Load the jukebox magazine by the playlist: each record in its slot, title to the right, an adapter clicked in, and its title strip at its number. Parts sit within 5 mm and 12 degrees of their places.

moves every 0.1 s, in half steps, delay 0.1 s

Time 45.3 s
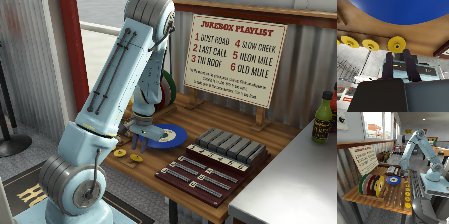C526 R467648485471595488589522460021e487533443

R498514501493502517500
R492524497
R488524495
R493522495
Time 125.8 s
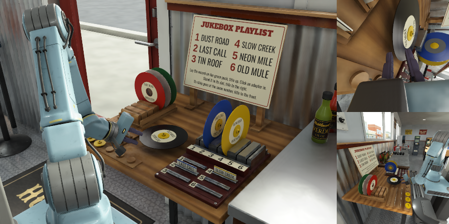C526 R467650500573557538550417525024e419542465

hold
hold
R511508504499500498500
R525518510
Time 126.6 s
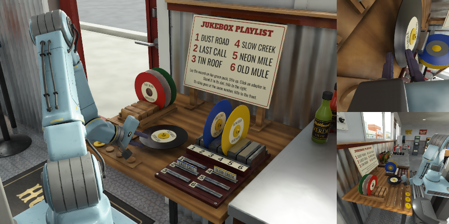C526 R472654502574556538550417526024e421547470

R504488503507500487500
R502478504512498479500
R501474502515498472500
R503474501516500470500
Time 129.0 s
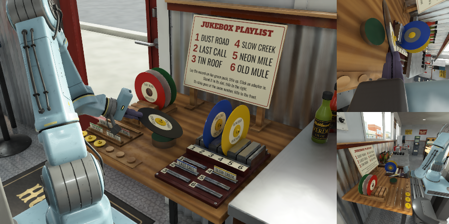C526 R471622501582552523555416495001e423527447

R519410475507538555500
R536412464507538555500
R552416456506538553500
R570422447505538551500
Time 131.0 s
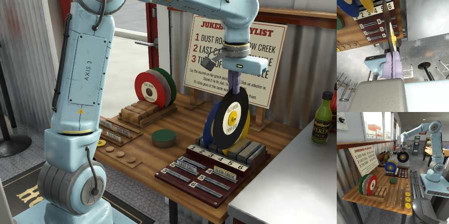C526 R538583449500600500576500435001e465515418

R518512522e513512531
R537524544
R551534562
R557534565
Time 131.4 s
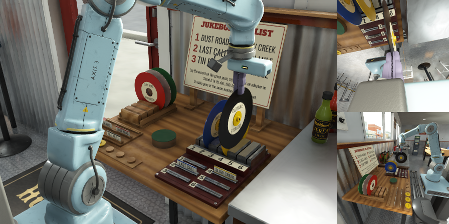C526 R544587455500600499576500435001e469517424

R562538570
R562540572
R557542565
R548548556
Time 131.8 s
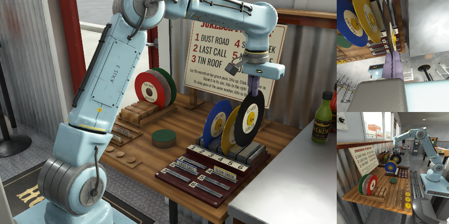C526 R557595471500600499576500435001e482528439

R531554536
R515560517
R504558504
R503554501e506516517
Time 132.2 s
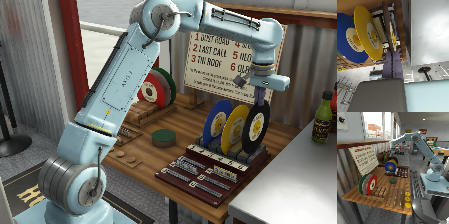C526 R563608477500600500576500435001e490537446

R501542497
R500530500
R500514500
R500504500
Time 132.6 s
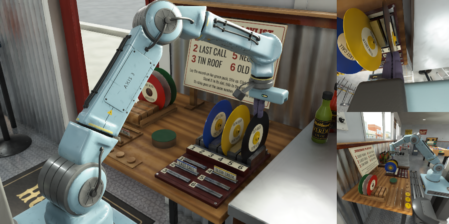C526 R563616477500600500576500435001e491539449

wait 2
R500504500500500500510
R500504500500500500507
R500502500
hold
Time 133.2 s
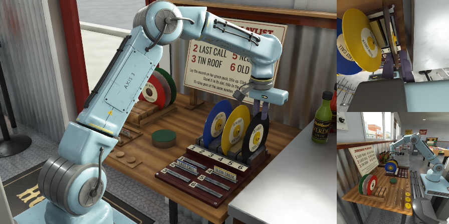C526 R563616477500600500576500435013e491539449

R498480501
R499448503
R481442507500504500500
R452472515500512500500
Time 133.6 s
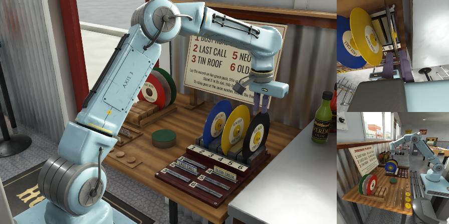C526 R562609478500600500576500434013e491538448

R420498528500520500500
R395504536500528500500
R383504538500530500500
R381504539500530500500e415472504
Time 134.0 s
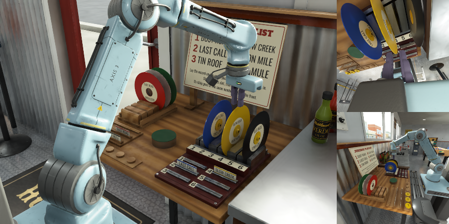C526 R540608485500600500561500421013e473529448

R383506538500532500500
R378510538500534500500
R380514537500534500500
R379518535500536500500
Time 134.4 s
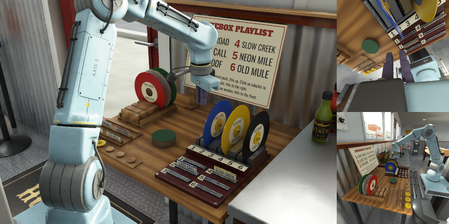C526 R513610493500600500539500408013e456525447

R380524533500538500503
R385530530500540500503
R385536528500542500500e428508511
R385542526500542500500
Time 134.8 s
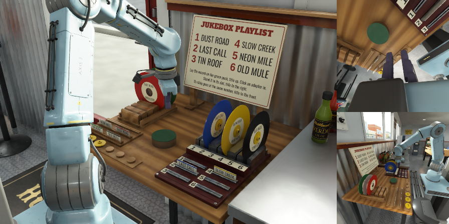C526 R490616499500600500514500401016e444524447

R385546524500544500500
R387552520500546500500
R389554519501546502500
R389556519503546501500
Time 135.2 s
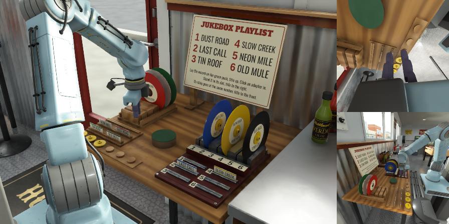C526 R465626504500600500480500402016e428528450

R391558519502548499500
R390560517500548500500e407548515
R402554515500542500500
R421542512500534500500
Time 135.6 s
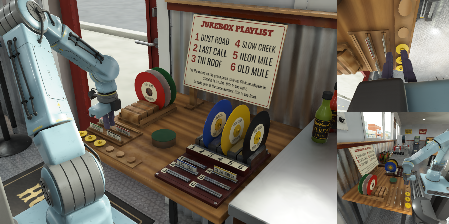C526 R441639508500600500446500416016e409536454

R448528508501522502500
R478512504503510501500
hold
hold
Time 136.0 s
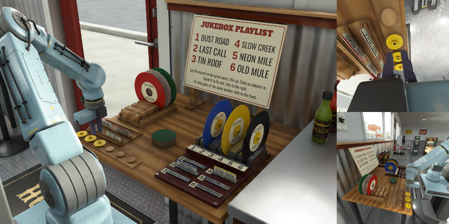C526 R432644509500600500434501425016e399543455

hold
hold
hold
R500498500
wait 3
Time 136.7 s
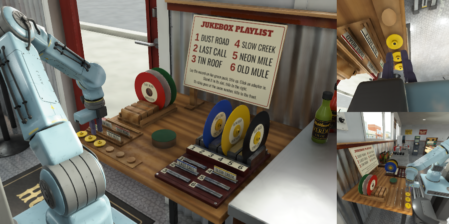C526 R432644509500600501435500424016e399542454

R526502516
R550506533498500501500
R558512540
R549514536
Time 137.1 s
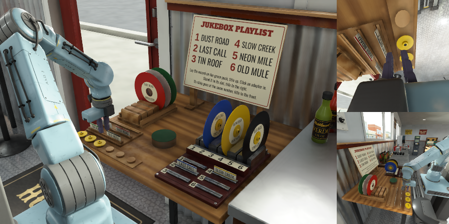C526 R439645514500600500435500424016e402544459

R531520522
R510530506
R496530497
R495524494
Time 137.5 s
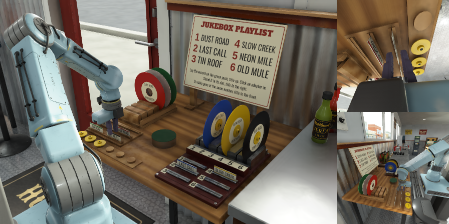C526 R444650518500600500435500424016e407549466

R495516494
R496510496
hold
hold
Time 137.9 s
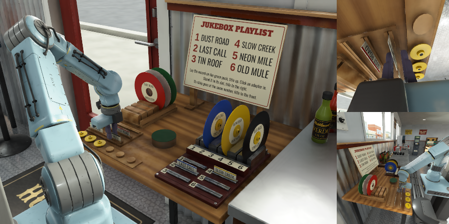C526 R443653517500600500435500424016e406550467

R500500500500500500484
hold
hold
hold
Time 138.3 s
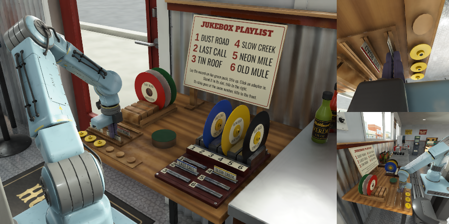C526 R443653517500600500435500424001e406550467

hold
hold
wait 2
R500468500
R506440495
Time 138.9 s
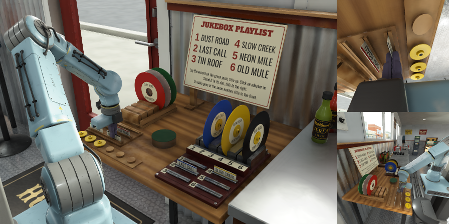C526 R443653517500600500435500424000e406550467

R527442464
R550464430
R565484410e535454467
R573498399
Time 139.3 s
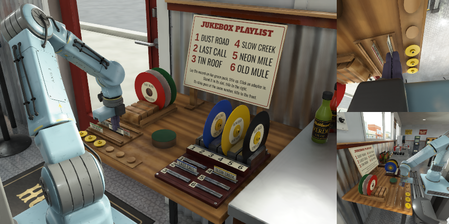C526 R451642506500600500435500424000e412538457

R576506397
R583504396
R586504399
R587504405
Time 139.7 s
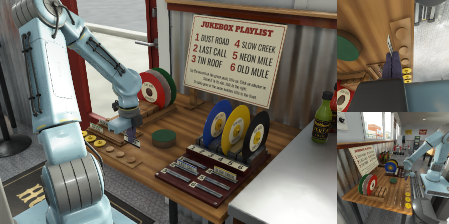C526 R466643486500600500435500424000e423531454

R591504410
R594504411
R595504413498500501500e584494494
R598504413e587500495
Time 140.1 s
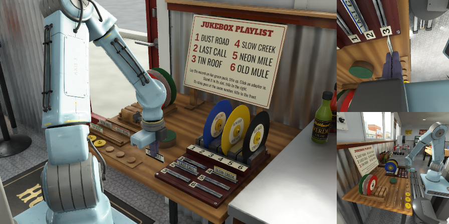C526 R486644466500600501435500424000e442526450

R599504415e591502490
R597504416
R581502429
R560502446
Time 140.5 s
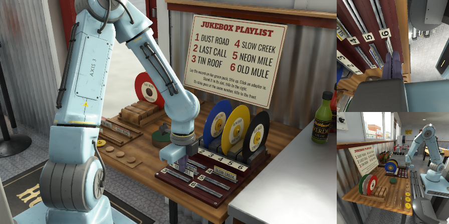C526 R508645448500600500435500424000e462527448

R532502471
hold
hold
hold
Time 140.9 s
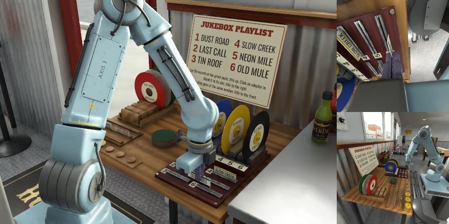C526 R516645440500600500435500424000e470527446

R522504496495500494500
R541510493490500489500
R534516497493500490500
R518518496496500493500
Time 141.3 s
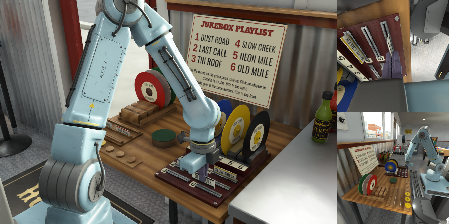C526 R520646439504600496435500424000e471530449

R507516496
R503512501
R497506504
R497504504502500504500
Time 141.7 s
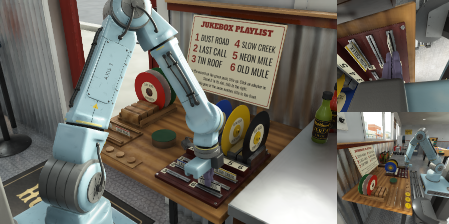C526 R523649439507600495435500424000e474532451

R498506501506500508500
R500508500511500513500
R501510502
R502510504
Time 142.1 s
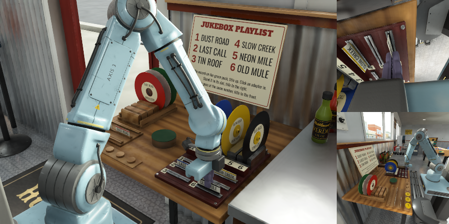C526 R523651439502600499435500424000e478532449

hold
hold
hold
R502502504503500501510
